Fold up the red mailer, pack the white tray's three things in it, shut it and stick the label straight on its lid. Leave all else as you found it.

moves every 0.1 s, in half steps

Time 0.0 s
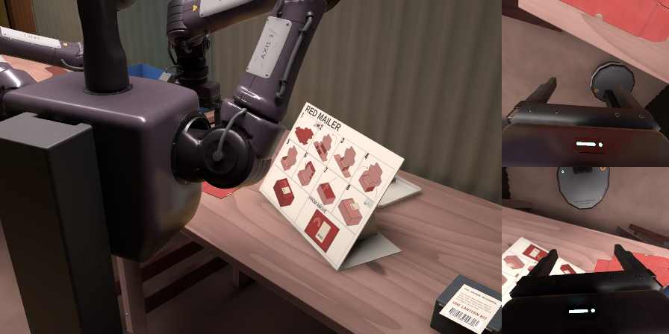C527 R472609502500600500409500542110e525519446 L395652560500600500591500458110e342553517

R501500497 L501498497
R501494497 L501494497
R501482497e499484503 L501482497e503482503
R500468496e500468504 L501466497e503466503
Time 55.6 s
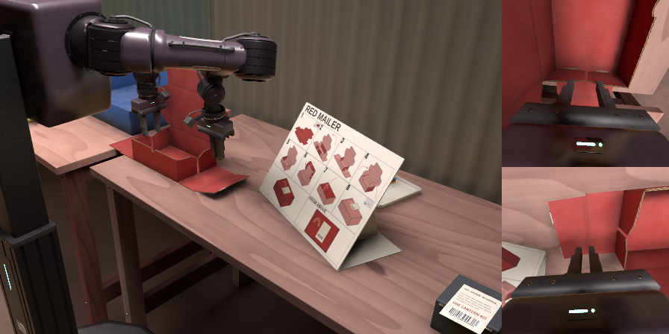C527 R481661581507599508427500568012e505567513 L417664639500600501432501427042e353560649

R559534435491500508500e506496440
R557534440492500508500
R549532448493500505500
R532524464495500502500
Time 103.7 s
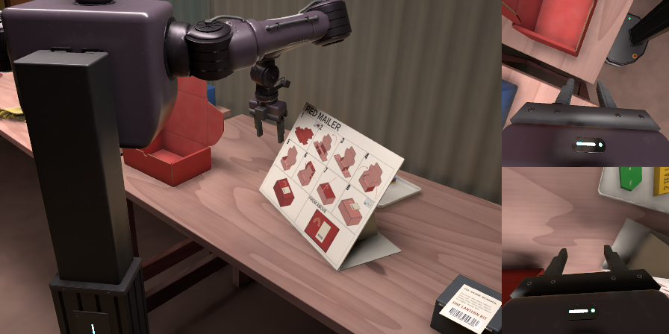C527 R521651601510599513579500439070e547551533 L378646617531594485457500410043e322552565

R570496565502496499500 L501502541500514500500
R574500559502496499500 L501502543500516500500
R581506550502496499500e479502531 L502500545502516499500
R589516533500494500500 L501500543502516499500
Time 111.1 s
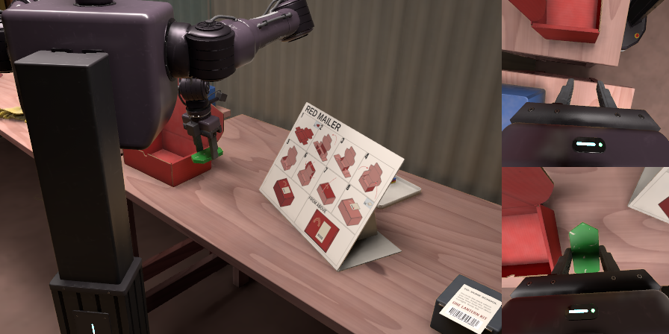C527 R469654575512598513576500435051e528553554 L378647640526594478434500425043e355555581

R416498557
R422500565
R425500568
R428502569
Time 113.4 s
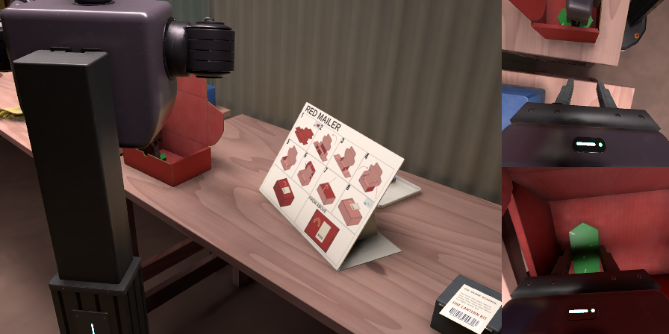C527 R420680618512598513576500435051e461576564 L378647640526594477434500425043e355554581

R503498497500500500510
R503498497500500500507
hold
hold
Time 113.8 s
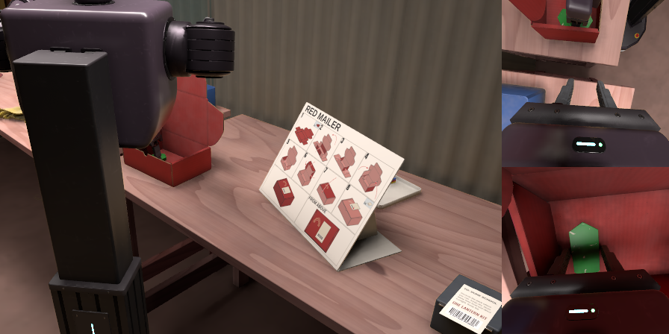C527 R420680618512598513576500435061e461576564 L378647640526594478434500425043e355554581

hold
hold
R506484493
R512454488
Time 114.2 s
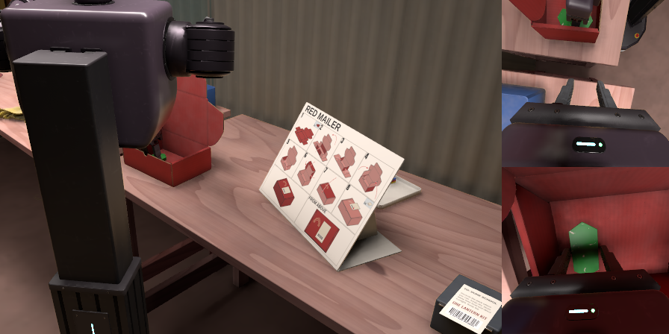C527 R421678617512598513576500435058e462575565 L378647640526594477434500425043e355554581

R526430480
R540424463
R553428446
R560438437
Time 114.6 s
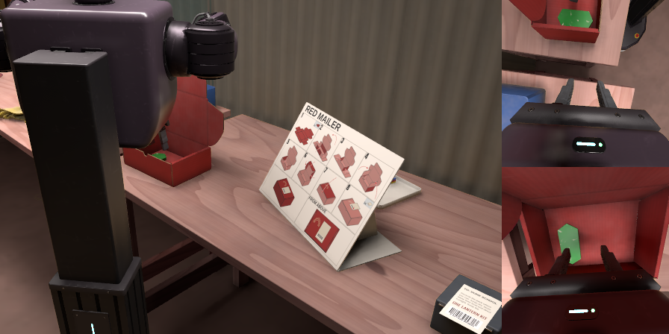C527 R428664611512598514576500435058e480564570 L378647640526594477434500425043e355554581

R566450432e589462498
R570462430e582452492 Le512508503
R574474430e577454486
R580488428e581474480
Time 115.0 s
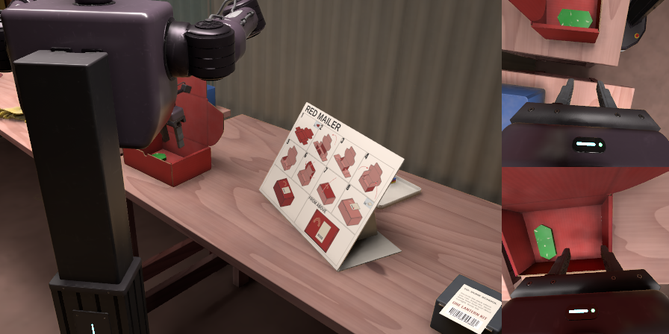C527 R445654594511598514576501435058e499554568 L378647640526594477434500425043e355554581

R582496429e585488474
R585498430e582492468
R584498432e580492463
R585498436
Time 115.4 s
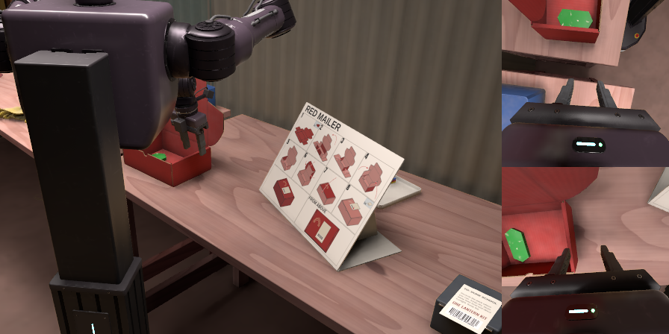C527 R464654580511598514576500435058e517552561 L378647640526594477434500425043e355554581

R588498442
R594496454
R595494473
R598496500
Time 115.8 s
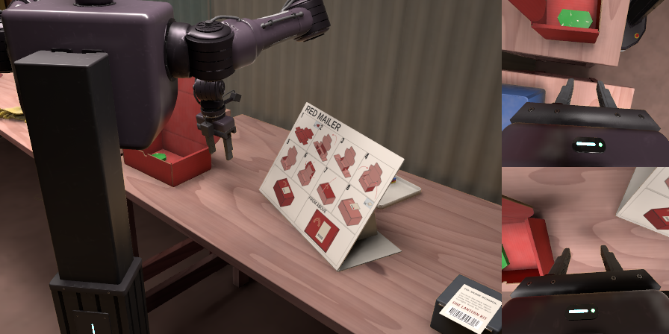C527 R484653572511598513576500435058e537551546 L378647640526594478434500425043e355554581

R597496527500500500500
R591494547
R583494560500498500500
R577494566500496500500
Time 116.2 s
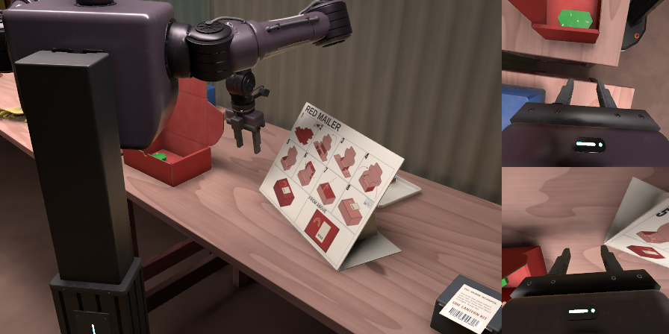C527 R504653584511599513576500436058e547551532 L378647640526594478434500425043e355554581

R575494570
R571494572500498500500
R571496572500496500500
R569496572502496499500e483492527
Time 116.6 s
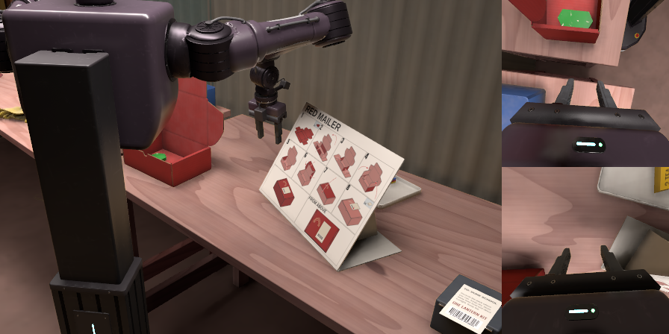C527 R520652600510599513578500437058e547551532 L378647640526594478434500425043e355554581

R571494572502496499500e480494533
R573494571501496497500
R577500560501496497500
R586504545502496499500
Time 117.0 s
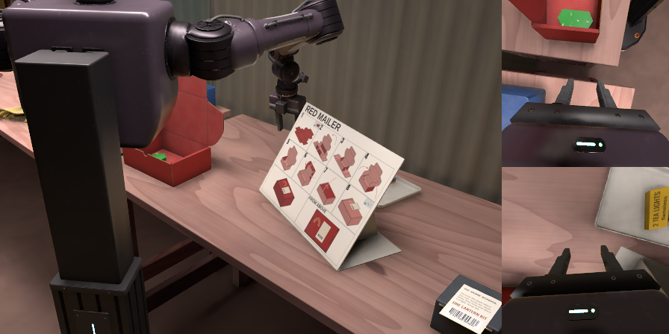C527 R537652615510599514580500440058e543551538 L378647640526594478434500425043e355554581

R594508524502496499500
R596516495500494500500
R595520471500494500500
R588524452502494499500e523526468
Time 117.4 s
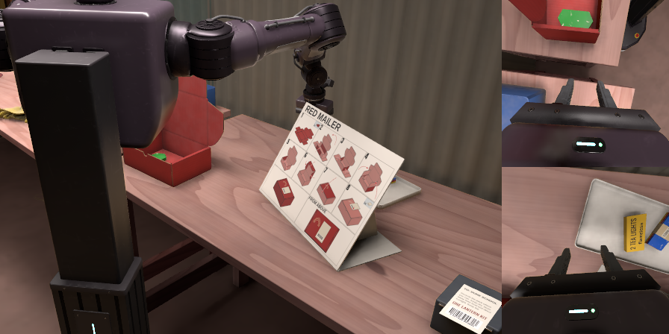C527 R559656613509599514583500444058e544554537 L378647640526594478434500425043e354554581

R582524444502494499500e527526462
R581524440500494500500
R580524443500494500500
R579526441500496500500e512524477
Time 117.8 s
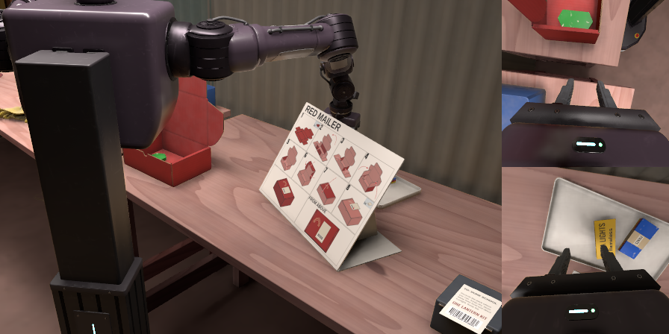C527 R577662601508599515585500448058e550558528 L379647640526594478434500425043e355554581

R570520450502496499500
R546514465
R522504481
R507500490
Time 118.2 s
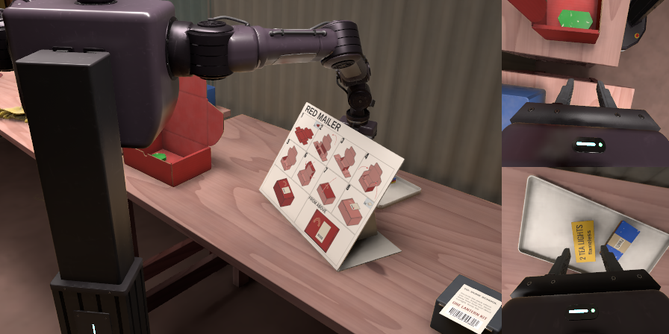C527 R587665595508598515586501449058e552561523 L379647640526594478434500425043e355554581

hold
hold
hold
hold
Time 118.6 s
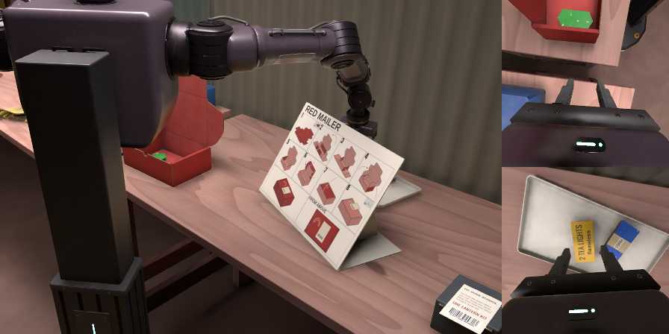C527 R587665595509598515586500449058e552561523 L379647640526594477434500425043e355554581

hold
R496496500
hold
hold
hold
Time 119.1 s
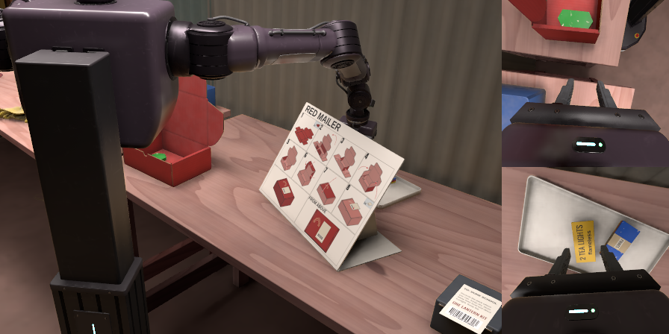C527 R586665595509598515586500449058e552561523 L378647640526594478434500425043e355554581

R498524505499500498509
R499548512
R498550510
R497542503
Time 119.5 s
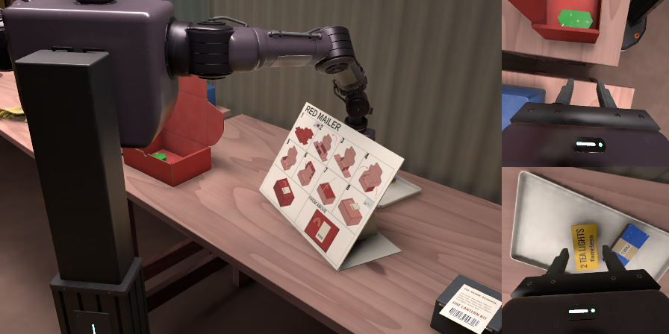C527 R587674597509599515586500449067e549566529 L378647640526594478434500425043e355554581

R497534497
R498526495
R498512496
hold
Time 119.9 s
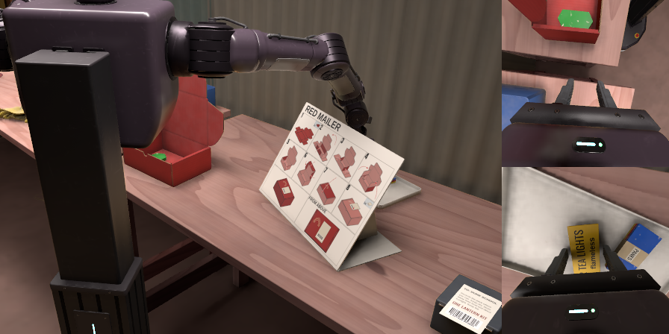C527 R587680597509598515586500449067e547570531 L379647640526594478434500425043e355554581

hold
hold
R497496497500500500497
hold
hold
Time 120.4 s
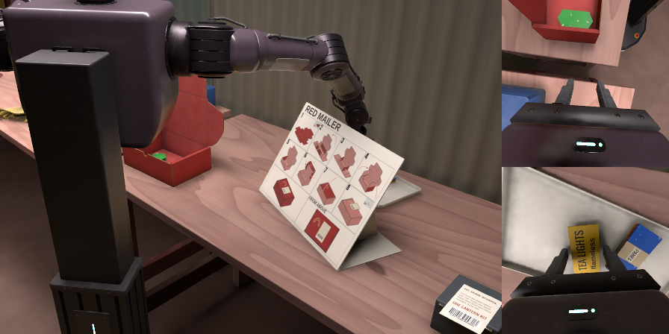C527 R587680597509598515586500449065e547570531 L379647640526594478434500425043e355554581

hold
R497496497500500500497
hold
R497498497500500500497
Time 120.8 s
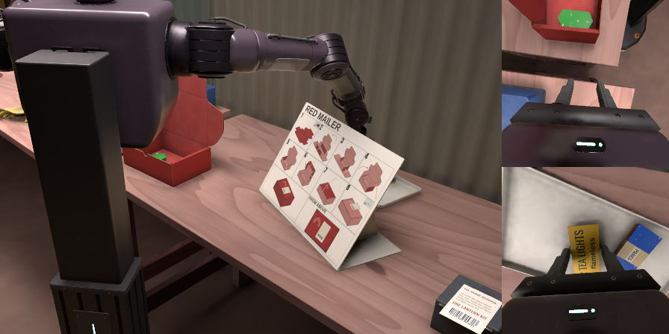C527 R587680597509599515586500449061e547570531 L379647640526594478434500425043e355554581

hold
R497496497500500500497
hold
R497496497500500500497
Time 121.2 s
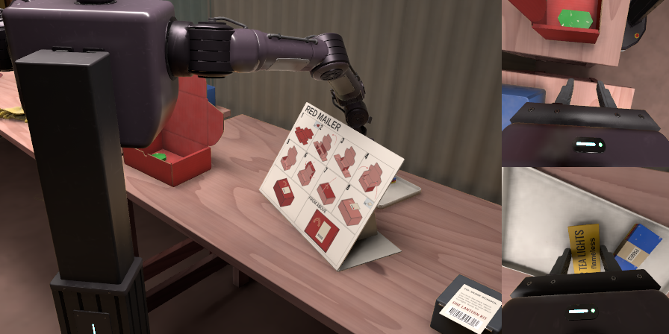C527 R587680597509599514586500449052e547570531 L379647640526594478434500425043e355554581

hold
R497498497500500500497
hold
R497498497500500500497
hold
R498498496500500500497
hold
R498498496500500500497
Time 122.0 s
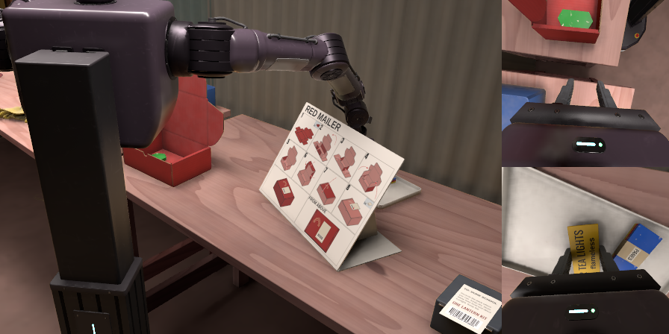C527 R587680597509599514586500449050e547570532 L378647640526594478434500425043e355554581

hold
hold
R497452497502500499500
R492408501
R471398513502502499500
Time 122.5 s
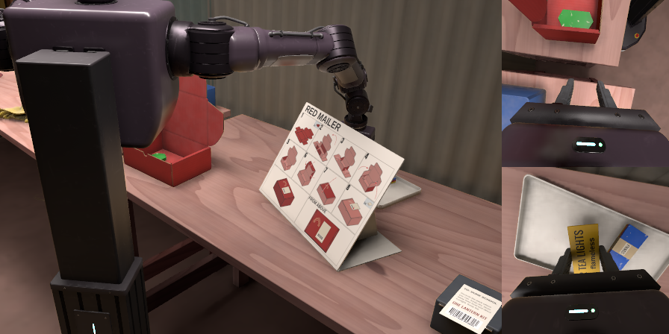C527 R586671597509598515586500449050e550564527 L379647640526594477434500425043e355554581

R446416526500504500500
R425442542500504500500
R411466552499504498500
R409476556498506501500
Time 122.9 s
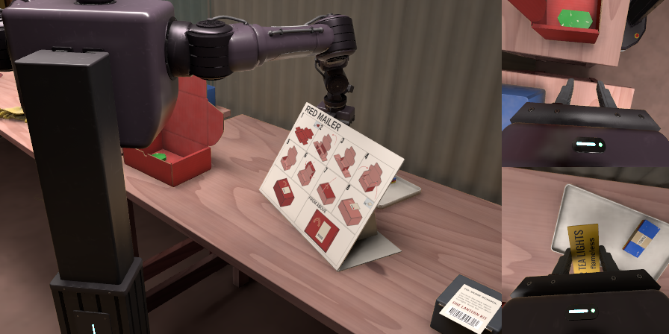C527 R571657606510598515584500446050e550558528 L378647640526594478434500425043e355554581

R408476554498506501500e470490555 Le512506501
R406476546500506500500e470490550
R402476535500506500500e473492543
R397478515500506500500e482492528
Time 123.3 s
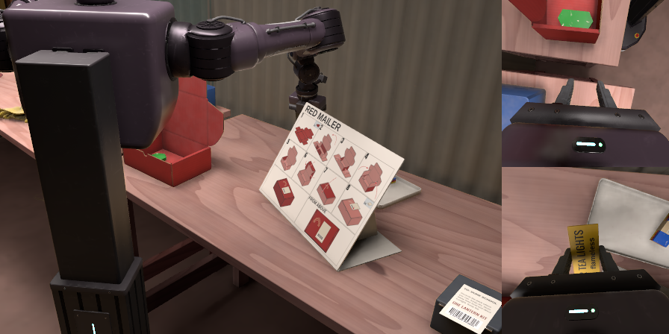C527 R548652617511598514581500442050e544556537 L379647640526594477434500425043e354554581

R396484491500506500500
R401492463
R410498439500504500500
R419500426500504500500
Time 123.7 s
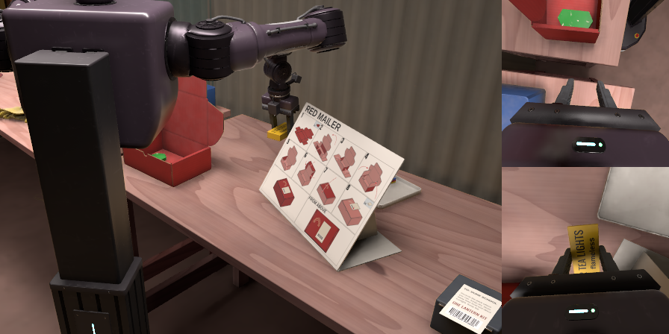C527 R529651610511598514579499439050e546555535 L378647640526594477434500425043e354554581

R424502422500504500500
R425502419501504502500
R423502420499504503500e504500494
R423504420e498500505
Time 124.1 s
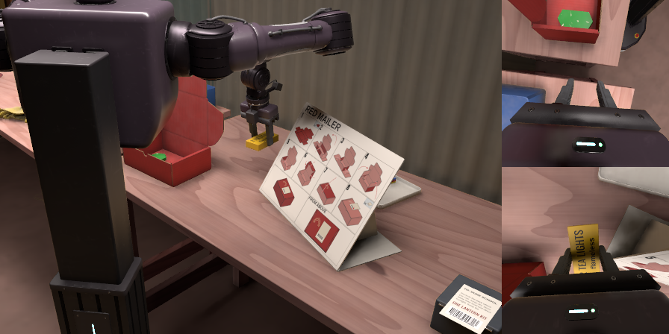C527 R511652591511598514577500436050e549556530 L378647640526594478434500425043e355554581

R422502423500502500500e494502511
R419504426500504500500
R416502432
R409504442e461498561
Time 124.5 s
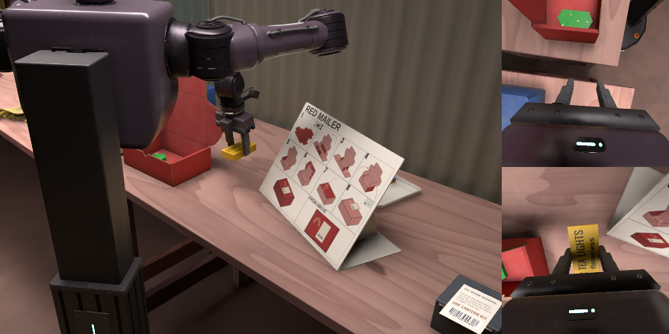C527 R493653575512598514576500435050e546557534 L378647640526594478434500425043e355554581

R404504455e440482581
R398502482e418472593
R397502508e406484589
R402500536e401484578
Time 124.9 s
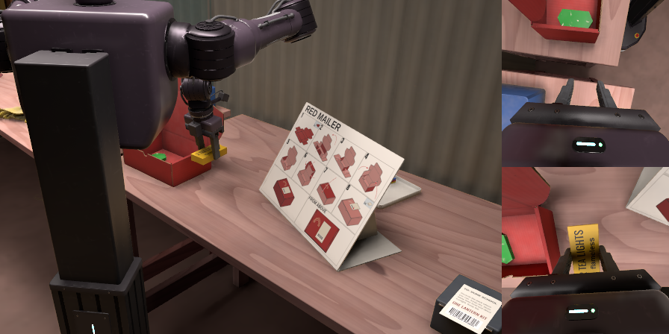C527 R470654574512598513576500435050e530553553 L378647640526594477434500425043e355554581

R410498555e399480564
R417498565e406488550
R421500568e418508538
R423498573e416514533
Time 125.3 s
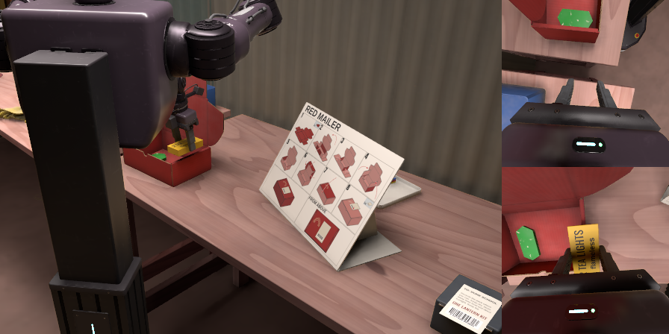C527 R452654589512598513576499435050e509551565 L378647640526594478434500425043e355554581

R427504572e414514527
R431522567
R439544560
R455568542
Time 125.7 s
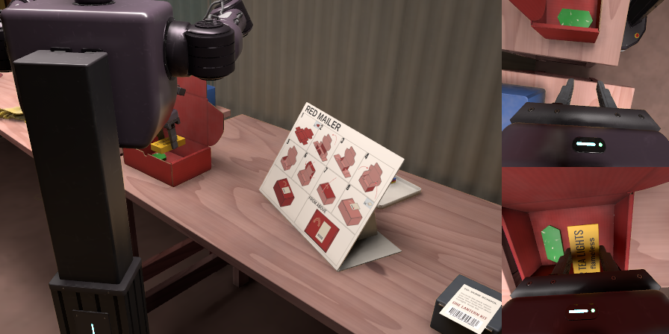C527 R438659602512598513576499435050e490556569 L378647640526594478434500425043e355554581

R472584525e444570503
R485580515
R494568507
R497548503
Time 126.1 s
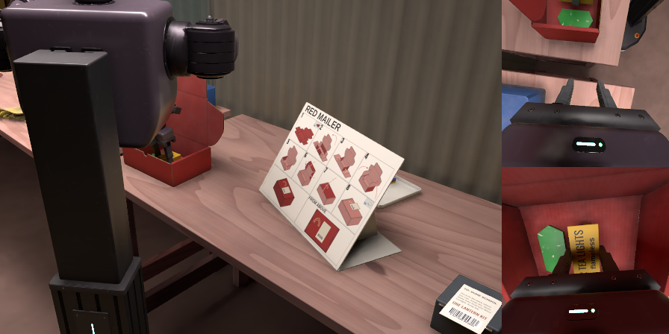C527 R433678607512598513576499435050e481568569 L378647640526594478434500425043e355554581

R496532502
R500516500
hold
hold
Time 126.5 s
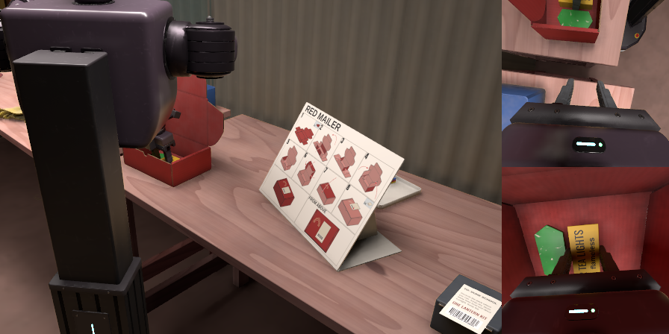C527 R432680608512598513576500435050e479571569 L378647640526594478434500425043e355554581

hold
R502498499
hold
hold
hold
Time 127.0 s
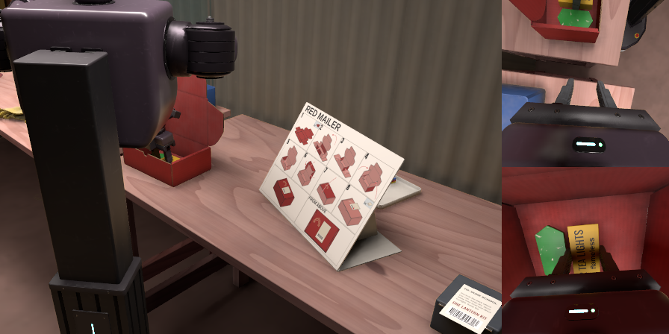C527 R432680608512598513576500435050e479571569 L378647640526594477434500425043e355554581

R503498497500500500507
hold
hold
hold
hold
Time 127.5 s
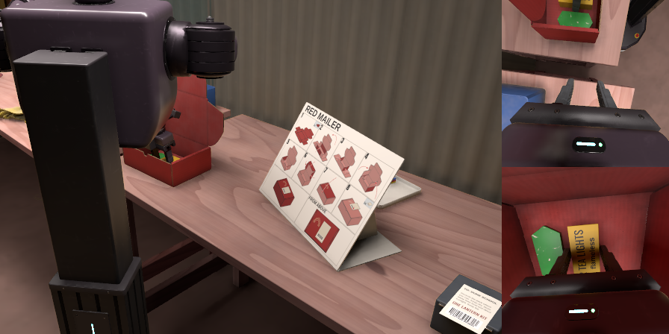C527 R432680608512598513576499435057e479571569 L378647640526594478434500425043e355554581

R505478496
R508448494501502502500
R515422485
R521410469
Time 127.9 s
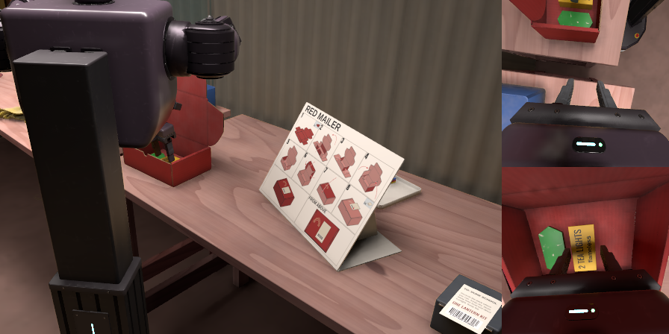C527 R434670607511598513576500435057e485565569 L378647640526594477434500425043e355554581

R533414457
R545426448
R559452441e569466487
R574480435e573476481
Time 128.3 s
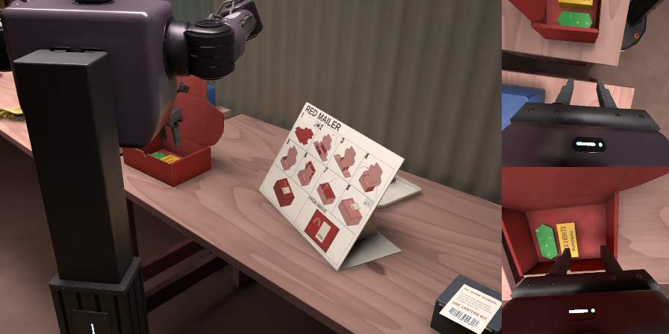C527 R443655596511598514576501435057e499555568 L378647640526594477434500425043e355554581

R581496431e576488475
R583498431
R583498431
R582498433
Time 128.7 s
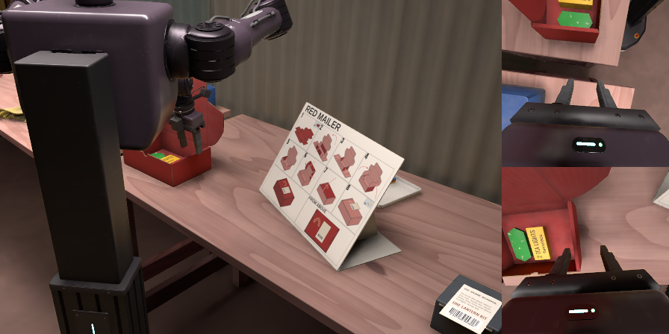C527 R461654582511598514576501435057e518553561 L378647640526594477434500425043e354554581

R586496442
R593496453
R597498472e580490428
R598496498
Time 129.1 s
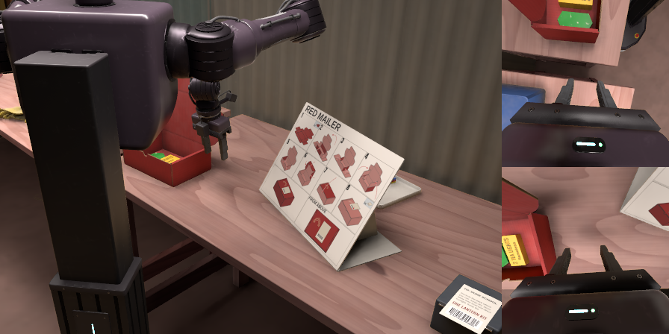C527 R481653572511598514576501434057e537551546 L378647640526594477434500425043e355554581

R596496525499502498500
R590496546
R582494558500504500500
R578494564500506500500
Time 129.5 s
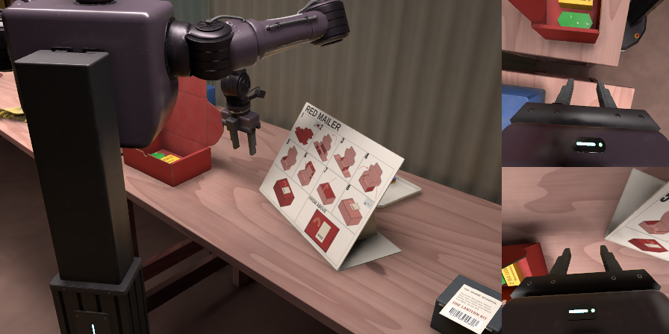C527 R501653581511599513574500433057e547551533 L378647640526594478434500425043e355554581

R575494570500506500500
R571494572502506499500e492494512
R571494572502506499500e488492518
R571494572500506500500e483500527
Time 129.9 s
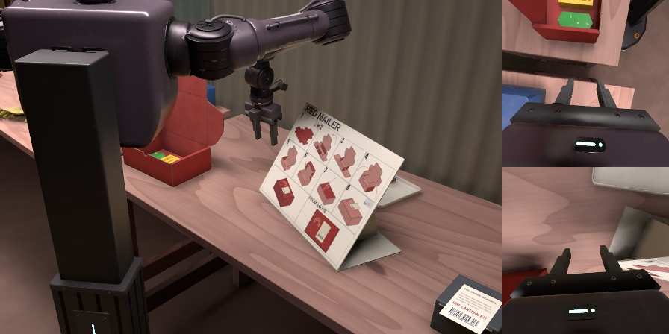C527 R518652597512599512571500430057e546550533 L378647640526594478434500425043e355554581

R571496572500506500500e478500534
R570496570502506499500e475502537
R578496562501508497500
R585500548502510499500
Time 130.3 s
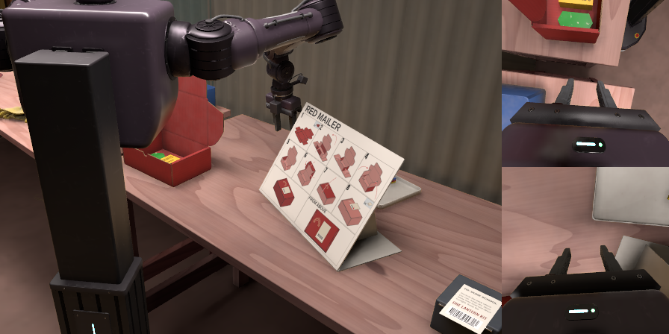C527 R534651613513599511567500426057e542550540 L378647640526594478434500425043e355554581

R592504525502510499500
R598510498500512500500
R595514473502512499500
R591516453502512499500
